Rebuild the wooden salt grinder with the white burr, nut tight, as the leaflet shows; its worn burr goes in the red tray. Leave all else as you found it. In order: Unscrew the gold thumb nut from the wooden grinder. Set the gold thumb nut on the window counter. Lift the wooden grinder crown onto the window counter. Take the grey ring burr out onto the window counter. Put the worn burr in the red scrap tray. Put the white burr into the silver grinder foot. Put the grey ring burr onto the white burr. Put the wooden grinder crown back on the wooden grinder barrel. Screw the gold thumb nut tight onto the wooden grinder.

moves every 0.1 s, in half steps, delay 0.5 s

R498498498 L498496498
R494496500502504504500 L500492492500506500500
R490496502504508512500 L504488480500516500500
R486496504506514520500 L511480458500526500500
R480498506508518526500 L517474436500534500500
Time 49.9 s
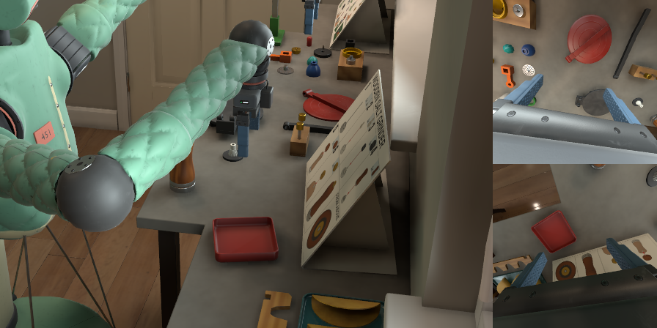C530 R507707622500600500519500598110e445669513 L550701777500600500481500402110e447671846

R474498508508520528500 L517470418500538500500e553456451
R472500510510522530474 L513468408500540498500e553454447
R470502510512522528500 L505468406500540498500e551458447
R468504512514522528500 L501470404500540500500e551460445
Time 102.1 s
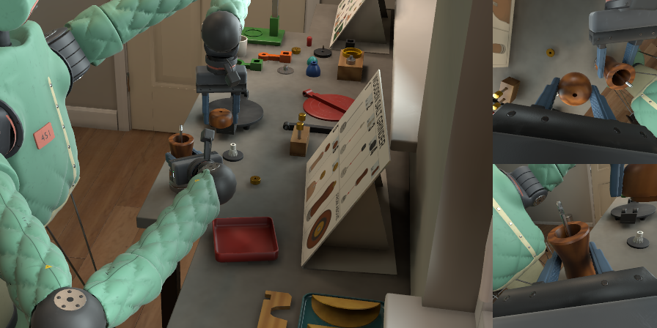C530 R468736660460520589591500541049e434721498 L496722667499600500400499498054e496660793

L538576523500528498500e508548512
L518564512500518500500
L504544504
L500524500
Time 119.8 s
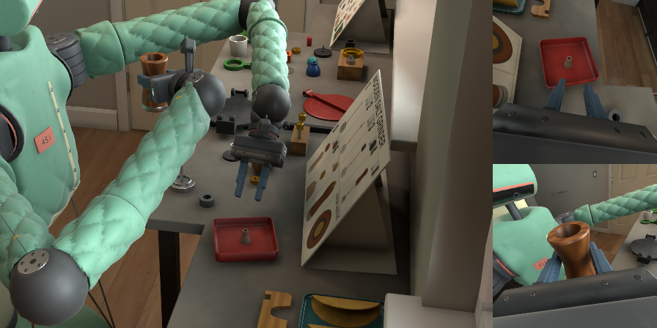C530 R456682649447519582584500554049e429699495 L507741624476571433406500534034e509692783

L496486614500518500500e447524571
L498488610500518500500e447520567
L500488612500518500500e445516563
L502490612502520500500e449516555
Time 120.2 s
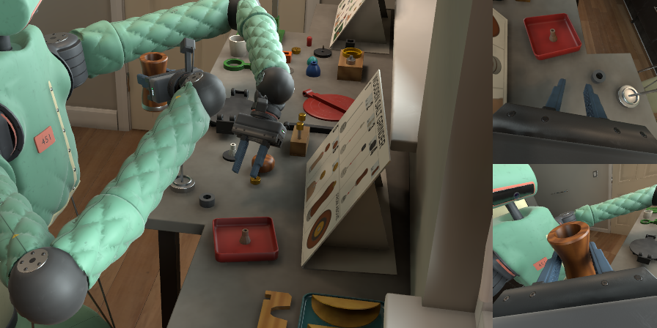C530 R456682649447519582584500554049e429699495 L505740647468570437411501546034e500698803

L502494614502520500500e449518551
L504502606502522502500e457514541
L503512594500522500500e463516533
L499518564500518500500e480516518
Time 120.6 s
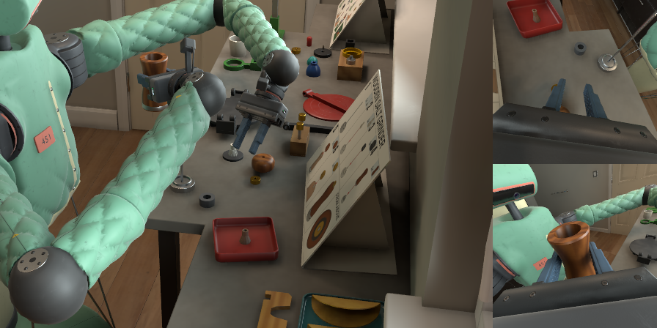C530 R456682649447519582584500554049e429699495 L505737670460570441418501557034e487702820

L495518536502514500500e496512504
L494514512e508504492
Le508504494
hold
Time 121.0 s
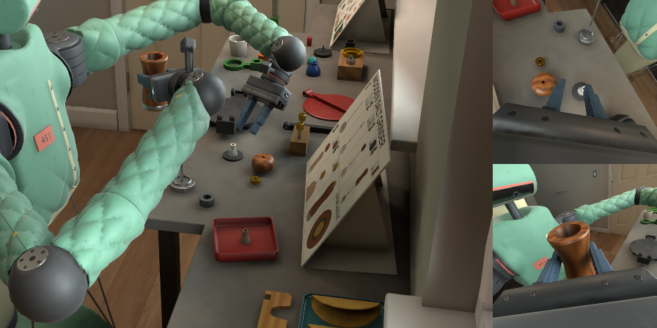C530 R456682649447520582584500554049e429699495 L506738696451570449428501570034e473706834

hold
L484512486
L470526470
L461534461
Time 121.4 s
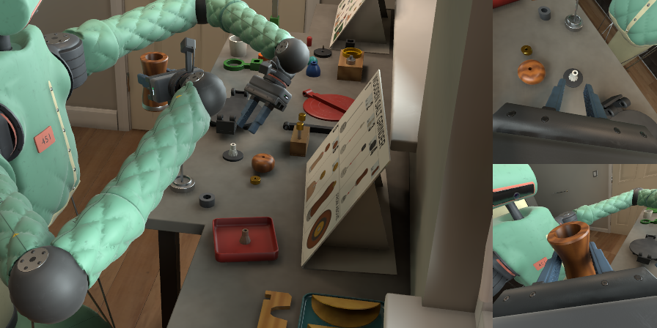C530 R456682649447520582584500554049e429699495 L506741700448571452433500574034e471707836

Re504506502 L463532465e518508484
L472522476
L482512486
L492502494
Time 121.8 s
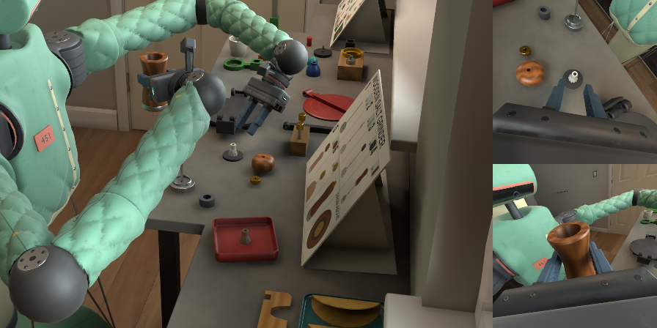C530 R456682649447520582584500554049e429699495 L504743699448571452433500574034e472707836

hold
hold
L500496500500500500475
hold
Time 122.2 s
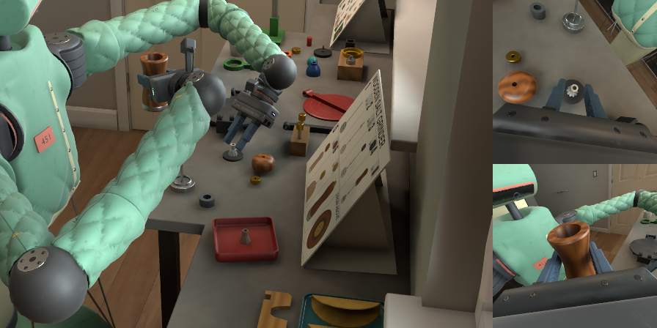C530 R456682649447520582584500554049e429699495 L497749692448571453433500574034e474709834

hold
hold
L496498498500500500496
hold
L498484500
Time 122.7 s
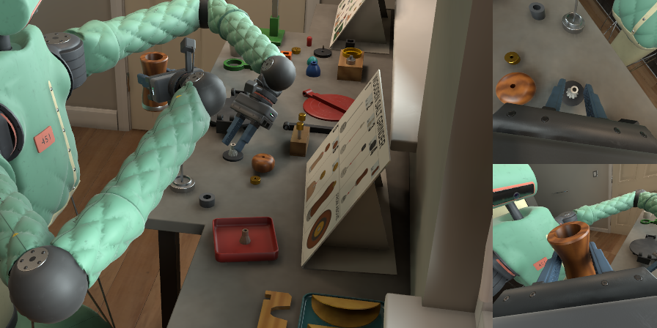C530 R456682649447520582584500554049e429699495 L497749692448571452433500574033e474709833

L498460500
L492434490
L478420474e520474482
L463414453e528462474
L451416439500498500500
L445424431
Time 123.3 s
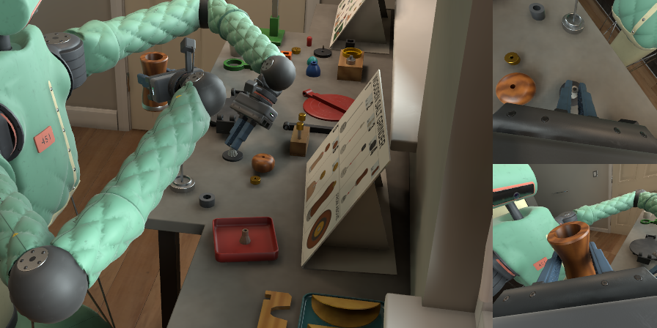C530 R456682649447520582584500554049e429699495 L497748692447571452433500574012e474709833

L443426427498498500500
L439430425498498500500e545460449
L439434425e545456445
L441438427500496500500e545460439
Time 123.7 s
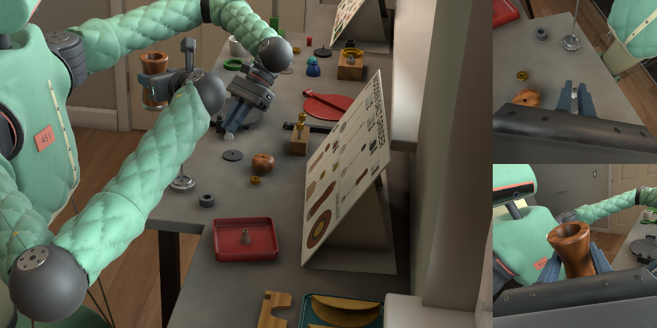C530 R456682649447520582584500554049e429699495 L494733688448571452432500574012e477703831

L441442429e543460437
L451456441e535466445
L463476455498498502500e525478460
L480494478e514498478
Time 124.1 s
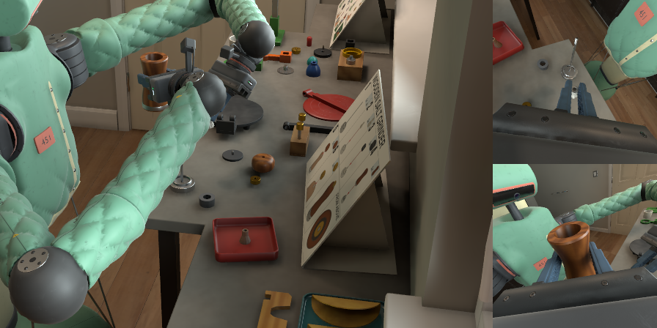C530 R456682649447519582584500554049e429699495 L481717671449571451431500573012e487692819

L492498494e508506490
hold
hold
hold
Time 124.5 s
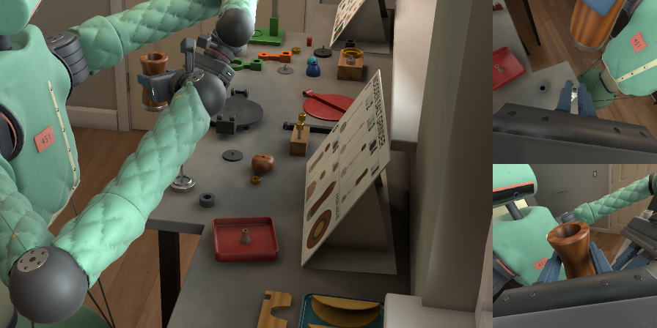C530 R456682649447519582584500554049e429699495 L469707657450571451430500571012e494684808

L498506502
L498516502
L498524502
L498534500
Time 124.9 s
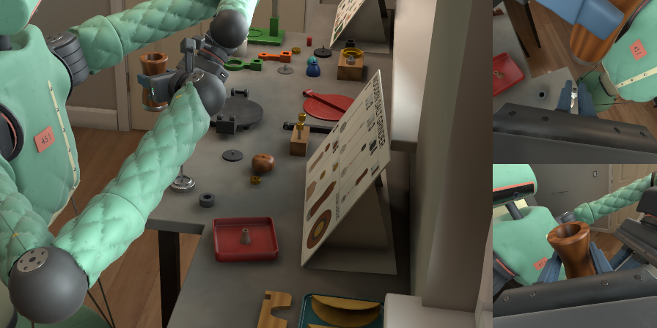C530 R456682649447519582584500554049e429699495 L468707655449570450430500571012e494684807

L498552500e506528500
L498570500e506534500
L498580502e506542500
L498584502e506540500
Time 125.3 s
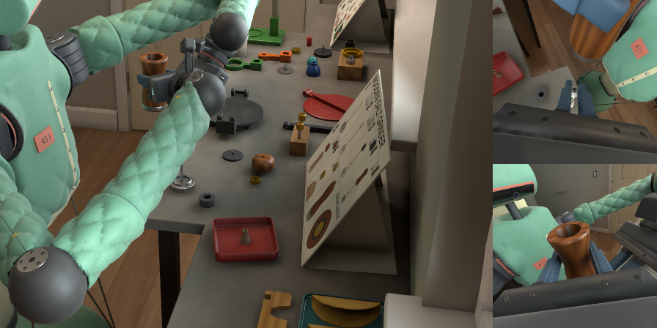C530 R456682649447519582584500554049e429699495 L468709655449570450430500571012e494685807

L498582500
L498578500
L498572500
L498560502e504530500
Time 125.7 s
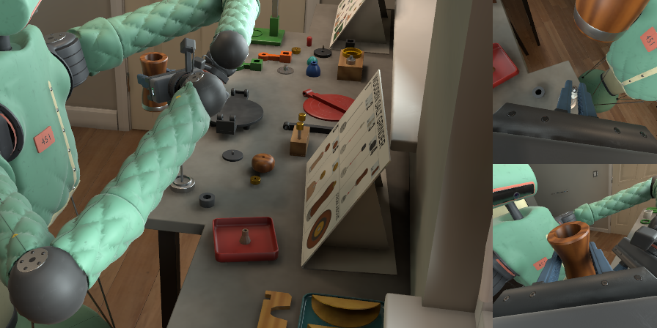C530 R456682649447519582584500554049e429699495 L468722655449570450430500571012e495690808

L498540502
L498522500
L498508500
hold
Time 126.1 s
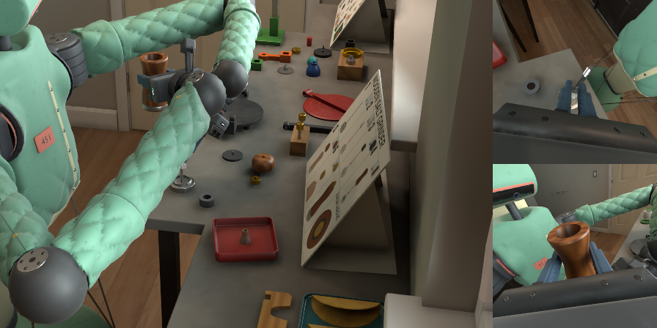C530 R456682649447519582584500554049e429699495 L468739655449570450430500571012e496698808

L498498500
hold
L498498500500500498522
hold
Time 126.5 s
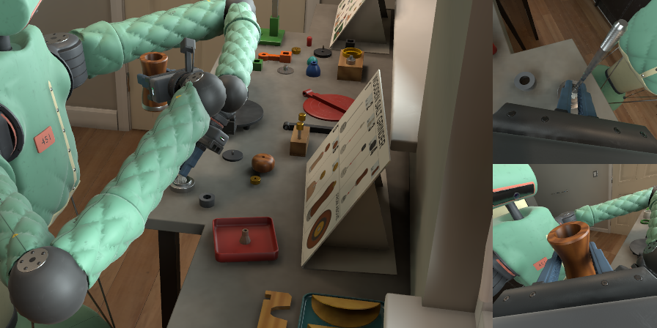C530 R456682649447519582584500554049e429699495 L468747655449570450430500571012e496702808

L498498500500500500500
hold
L500496502
L510484512
L522472524
L530462532
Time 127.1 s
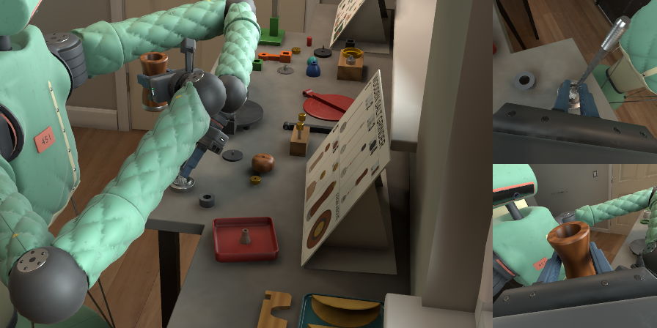C530 R456682649447519582584500554049e429699495 L468747655450571450430500571028e496702808

L531460534500500500520
L532468526500498500500e484492520
L530482512500494500500
L534500481500486500500
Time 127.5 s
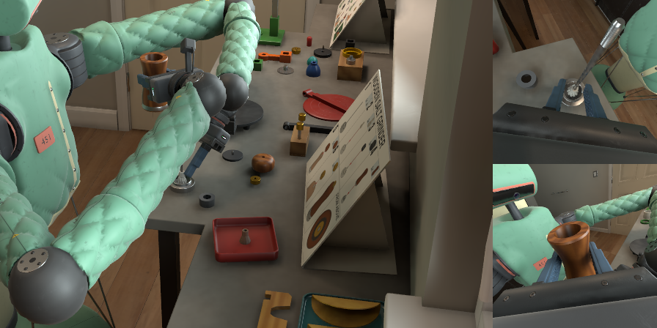C530 R456682649447519582584500554049e429699495 L470745657450571450429500571034e496702809

L543514453500478500500
L553514439500474500500e533496454
L553506443500476498500e529490460
L539504453500480498500e525490464
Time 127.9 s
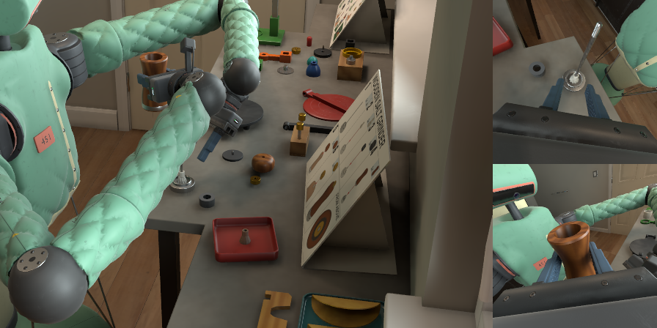C530 R456682649447520582584500554049e429699495 L477739663450570449429500570050e491701815

L516508468500488500500
L504504484500494498500
hold
hold
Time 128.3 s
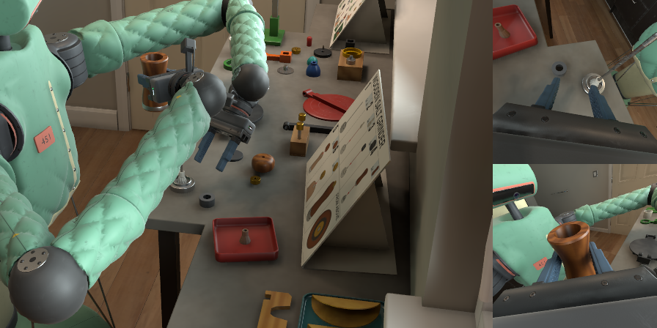C530 R456682649447519582584500554049e429699495 L487741653458570443419500558054e494700811

hold
L488514484
L476532468
L471542456
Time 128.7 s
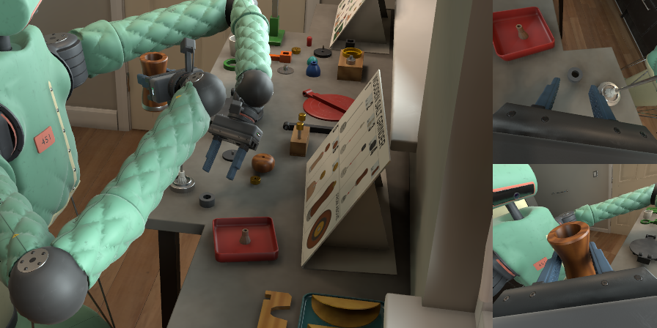C530 R456682649447519582584500554049e429699495 L490742647463571440415500552054e498698806

L473538460e529516452
L480526472e521510464
L486514484e512506478
hold
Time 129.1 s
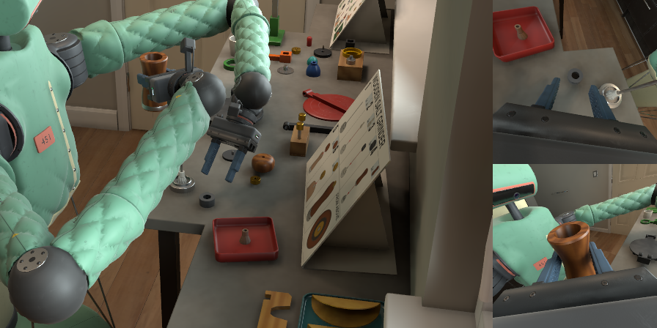C530 R456682649447520582584500554049e429699495 L488746644463571440415500552054e500699802

hold
hold
L498498500500500500476
hold
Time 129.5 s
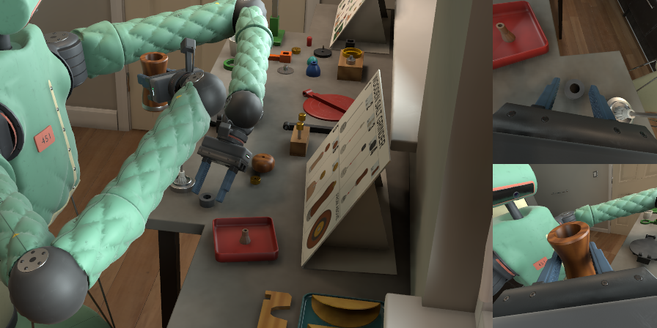C530 R456682649447519582584500554049e429699495 L484753638463571440415500552054e504700796

hold
hold
hold
L498496502500500500493
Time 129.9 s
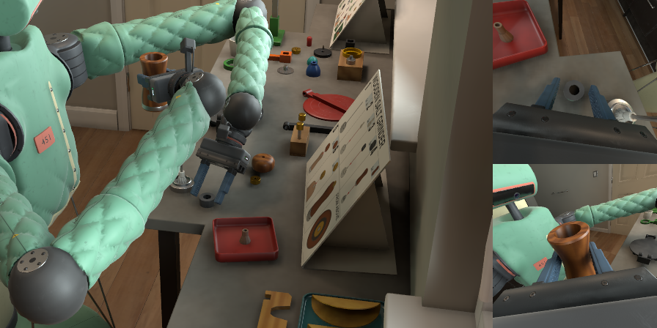C530 R456682649447519582584500554049e429699495 L484752637463571440415500552054e504700796

L498480502
L498454502500500500504
L496424506500502500500e496476504
L492400514500506500500e492468508
L486386522498510500500e488466512
L482386530498510500500e484470516
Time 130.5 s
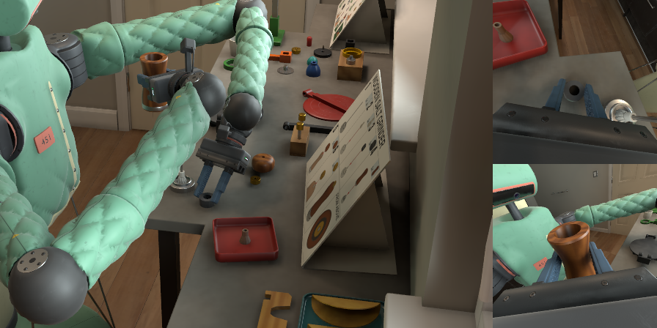C530 R456682649447519582584500554049e429699495 L484752637463571440415500552035e504699796

L475390538500512500500e482472522
L465396543500514502500e482478522
L455408549500516502500e480482526
L445430553500518500500e482494524
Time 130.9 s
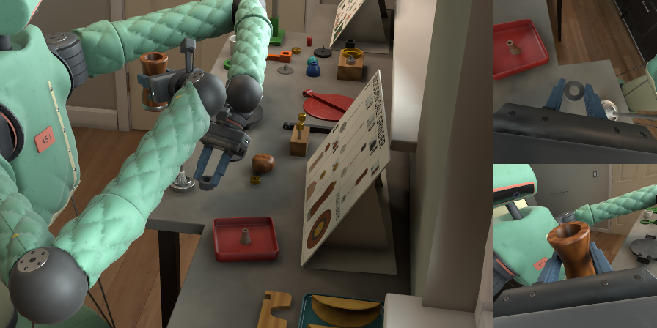C530 R456682649447519582584500554049e429699495 L483739639462571441416500554035e503694797

L447462545500518500500e488506518
L462494529500516502500e496512510
L478510514500510502500e502514502
L490508504e506516496
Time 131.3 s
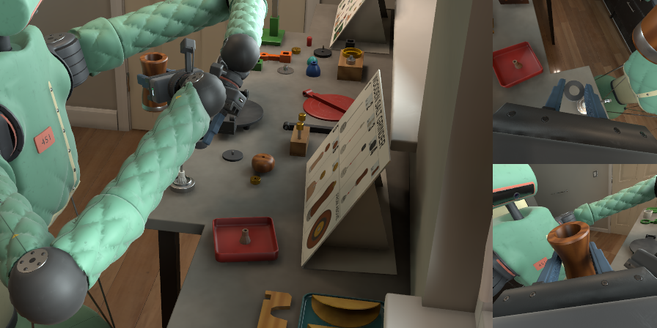C530 R456682649447519582584500554049e429699495 L477714647457571444421500561035e497685804

L496500502500502500500e506512494
Le504506496
hold
L498498500
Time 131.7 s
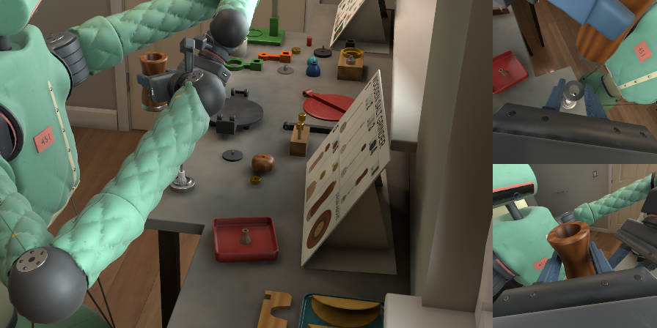C530 R455682649447520582584500554049e429699495 L469707655451571449428500569035e494685807

L498504500
L500512500
L500520500
L498528500
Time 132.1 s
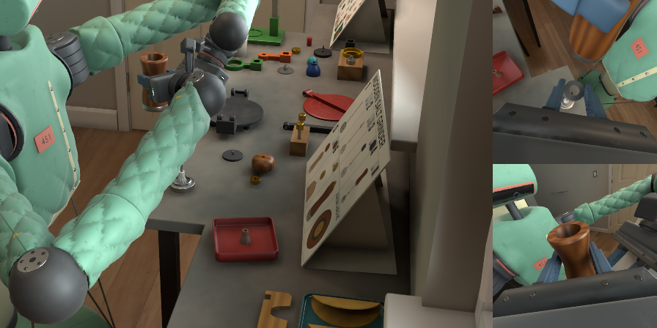C530 R456682649447519582584500554049e429699495 L468708655450571450430500571035e495686807

L498544500e504522502
L498566502e504532502
L498580502e506542500
L498584502e506542502
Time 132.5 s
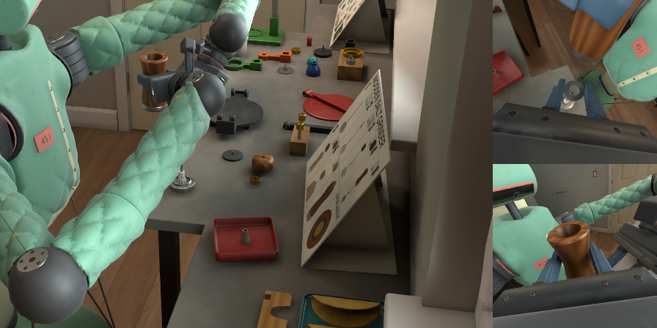C530 R456682649447519582584500554049e429699495 L468710655450571450430500571035e495686807

L500582502
L498576502
L498564500
L498546500
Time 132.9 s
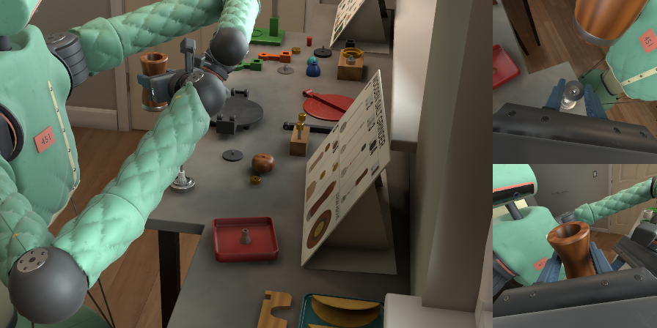C530 R456682649447519582584500554049e429699495 L468720655450571450430500571035e495690808

L498532502e502512500
L498528502e502510498
L498524500
L498520500
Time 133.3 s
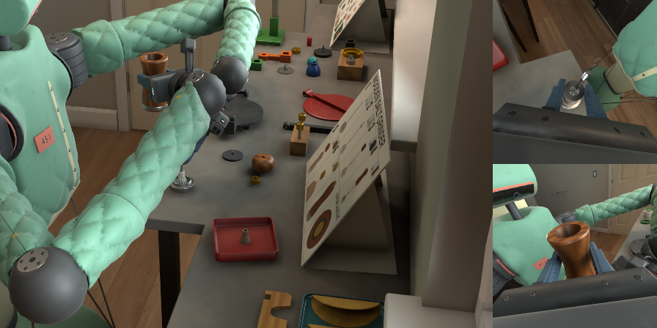C530 R456682649447519582584500554049e429699495 L468739655449570450430500571035e496701808

L500512500
hold
hold
hold
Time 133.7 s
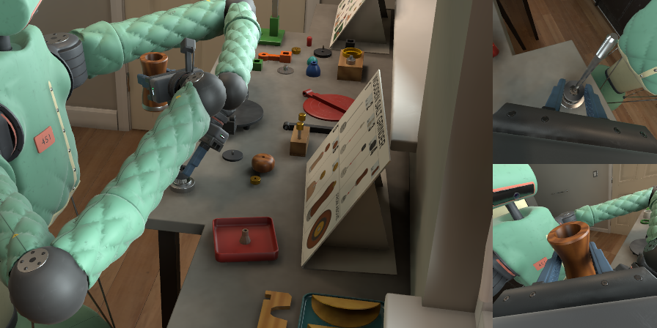C530 R456682649447519582584500554049e429699495 L468746655450571450430500571035e496702808

R514492516498506500500 L498498502500500500519
R534486531498512500500
R543488541500514500500
R545500541500516500500
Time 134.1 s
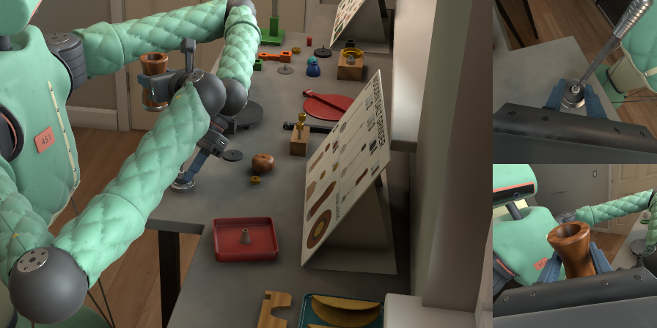C530 R456682649447519582584500554049e429699495 L468749655450571450430500571035e497704808

R537536535500514498500
R528568524500512498500e514528506 L500494502
R516572514e508532502 L510484510
R504554506500504500500 L522470522
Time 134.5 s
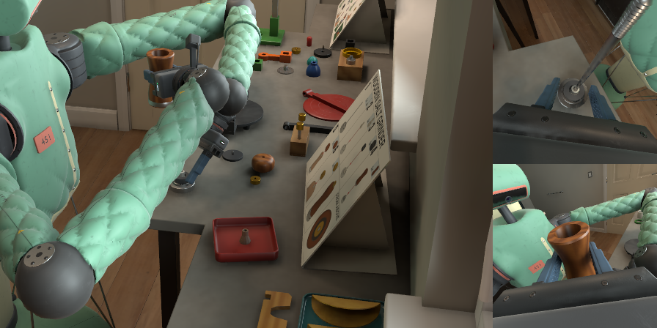C530 R462681654452520585587500549049e433697498 L468749655450571450430500571054e497704808

R498526502 L529460534
R498506502 L533456537500500498522
L534462529502498496500
L538472513506496494500e498480500
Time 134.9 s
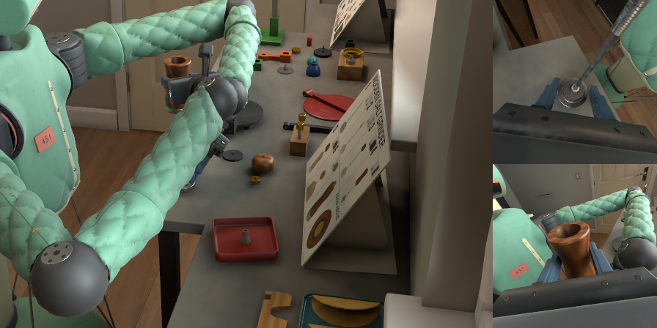C530 R468690659459520589591500542049e436699499 L469749656450571450430500571054e497704808

L550492483512492490500e520468470
L567508455518486484500
L577518445524484480500
L581518453526482478500e545452421
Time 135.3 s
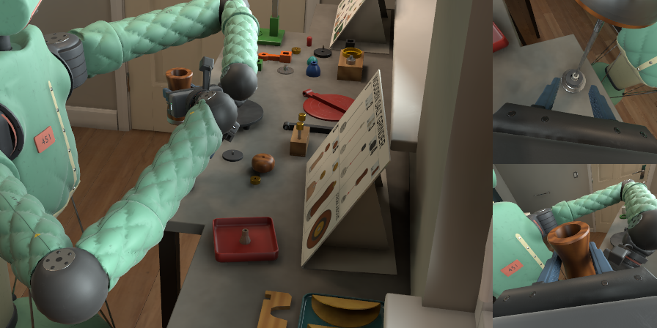C530 R468696660459520589591500541049e436702499 L475741662450571450429500571054e492703814

L576516473526482478500e533452432
L572510493526482478500e521448446
L568506513528482478500e513456462
L559500533528482480500e502458476
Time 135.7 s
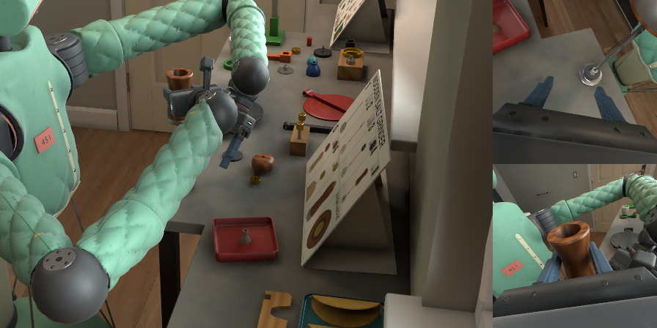C530 R468696660459520589591500541049e436703499 L488741657460580454424500565076e495696810

L553494555530482482500e492454494
L543486573530482482500
L535480589530482482500
L523482594528484486500
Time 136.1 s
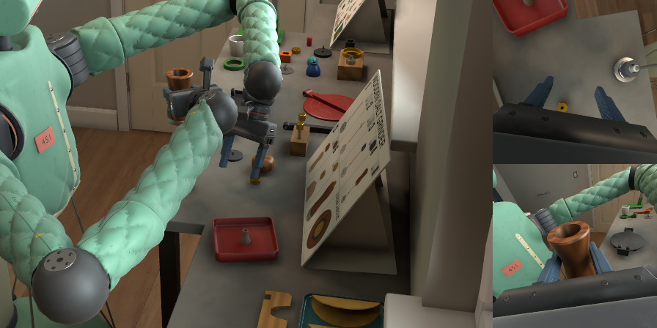C530 R468696660459520589591500541049e436702499 L504744653478592467417500555076e501685797

L511490574522488490500e480478522
L503500550516492494500
L498502522510496496500
hold
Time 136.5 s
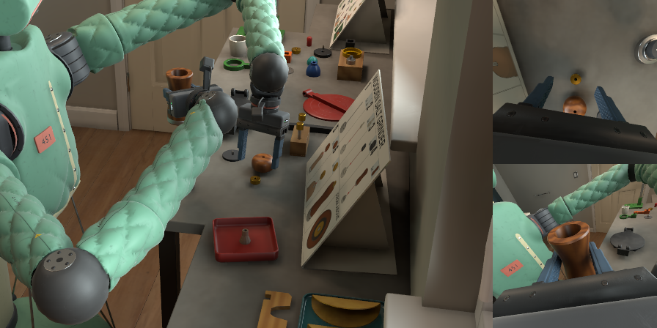C530 R468696660459520589591500541049e436702499 L515742667495599488409500542076e497674798

hold
hold
R498524500 L498520500
R498552500 L498542500
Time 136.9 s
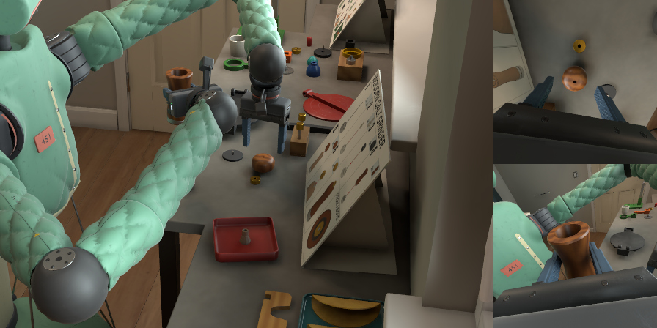C530 R468696660460520589591500541049e436702499 L517742678500600499407500537076e494670801

R498576500e498542496 L500552500
R498586500e500542498 L500546500
R498592500e498550498 L498532502
R496590500e500554502 L496516500500500500474
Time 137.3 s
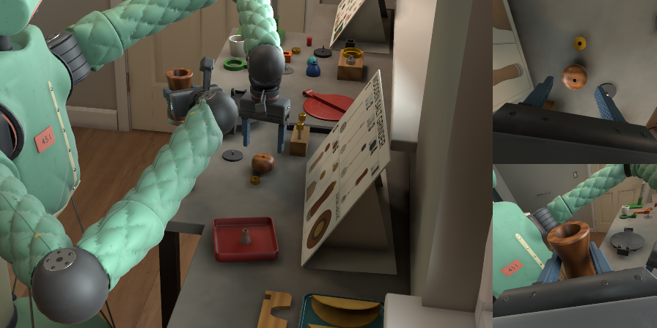C530 R468696660460520589591500541049e436702499 L517742678500600500407500536076e494670801

R496582500e500544502 L496504500
R498574502e500538500
R500550502
R498528502
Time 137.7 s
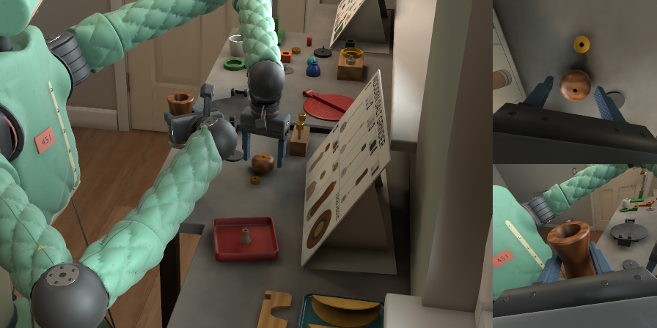C530 R468713660459520589591500541049e435709498 L517753678500600500407500536076e496675801

L498498500500500500493
R498500500 L498492500
L498472500500498500504
L494448498500496500500e496480496
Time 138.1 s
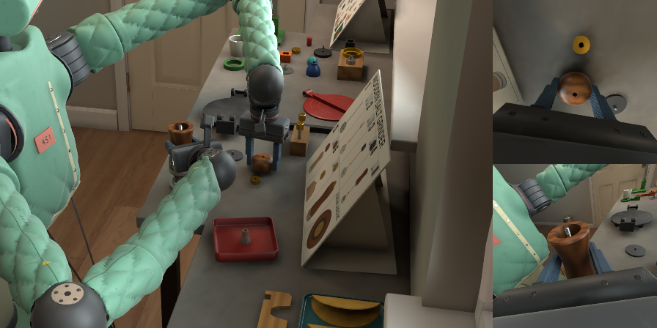C530 R468730660459520589591500541049e434719498 L517754678500600500407500536054e496676801

L478426488500484500500e494462488
L458412477500470500500e494452480
L440412467500466500500e496448474
L431412463500464500500e496444470
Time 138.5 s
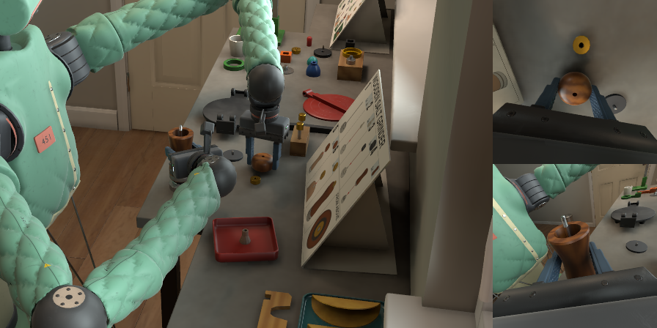C530 R468732660459520589591500541049e434720498 L517753678500600500407500536054e496676801

L427418463500466500500e497444466
L423420463500466500500e495444464
L421426463500466502500e491440462
L417430465500464502500
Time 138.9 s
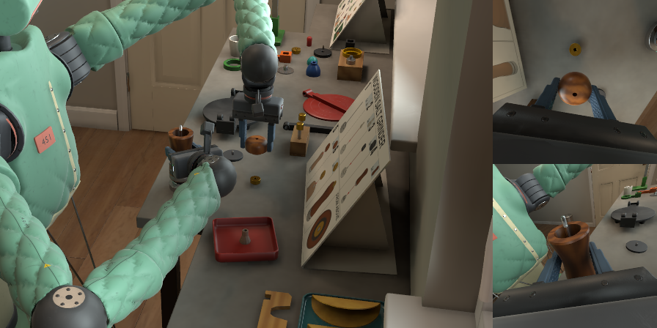C530 R468732660459520589591500541049e434720498 L511738675500600500402500522054e494668799

L413434465500462502500
L413444467500462500500
L418462469500462500500e487446460
L430480475498464502500e487454464
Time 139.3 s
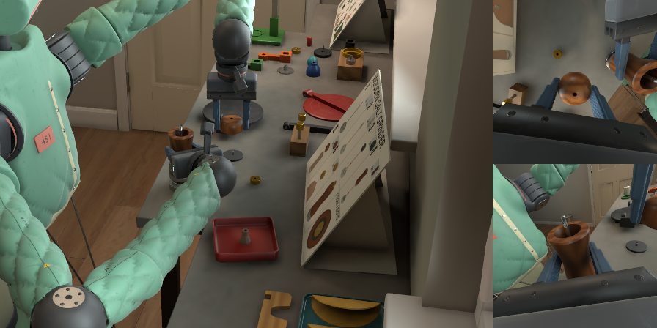C530 R468732660459520589591500541049e434720498 L496722667501600500400501497054e492655793

L450498485498470502500e492472474
L472512496500480500500
L490512500500490500500
hold
